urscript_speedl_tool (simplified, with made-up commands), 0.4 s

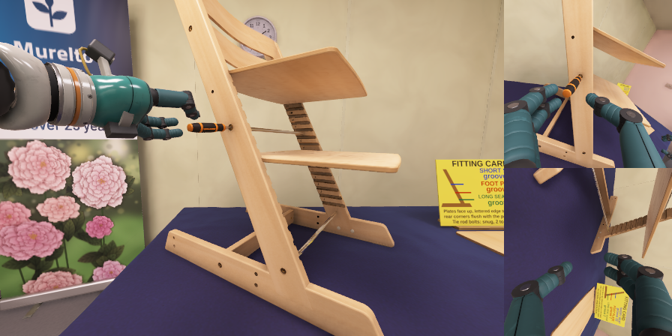R 422 141 247, -17 49 85, -11 -87 48, 46, tips 0 -32 145, 12 31 147, -12 32 146. L -105 -44 359, 53 1 85, 79 -36 -49, 38, tips 0 5 144, 12 -51 147, -12 -48 147. Base. Head 5 7. Camera 362, 0 13 99, 100 0 0

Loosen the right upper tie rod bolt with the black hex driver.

right: speedl(in_tool([0.000, 0.000, 0.000, 0.00, 0.00, 0.00]), a=5)
right: rq_move(161)
right: set_thumb([0.000, 0.000, 0.000])
right: set_index([0.000, 0.000, 0.000])
right: set_middle([0.000, 0.000, 0.000])
left: speedl(in_tool([-0.031, -0.018, 0.001, 0.01, 0.06, 1.15]), a=5)
left: rq_move(179)
left: set_thumb([0.000, 0.000, 0.000])
left: set_index([0.000, 0.000, 0.000])
left: set_middle([0.000, 0.000, 0.000])
set_base([0.000, 0.000, 0.000])
set_head([0.00, 0.00])
